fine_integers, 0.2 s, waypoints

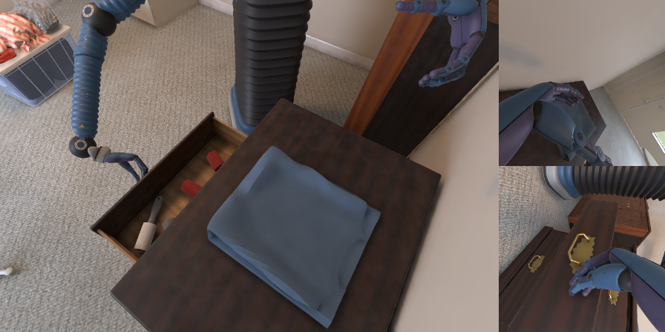R 696 -660 92, 71 33 -62, -42 91 0, 0, tips 15 35 144, 23 48 143, 6 47 142, -11 46 138. L 876 46 736, 16 -98 -13, -89 -20 41, 116, tips 15 27 139, 23 -111 142, 6 -111 142, -11 -112 137. Camera 1244 -322 1007, -51 10 -85, 18 98 1
69622,-65993,9175,-4823,21917,2385,0,1499,3511,14370,2319,4762,14255,613,4745,14233,-1066,4619,13774,87649,4628,73627,15828,-8477,9676,11620,1509,2678,13883,2303,-11092,14216,601,-11082,14210,-1052,-11151,13746

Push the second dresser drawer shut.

71206,-64398,9184,-4809,21939,2335,0,1745,6505,13766,1966,3335,13490,562,3977,13772,-1066,4635,13772,87573,4595,73651,15832,-8477,9679,11620,1505,2676,13884,2307,-11091,14216,602,-11079,14211,-1055,-11148,13747
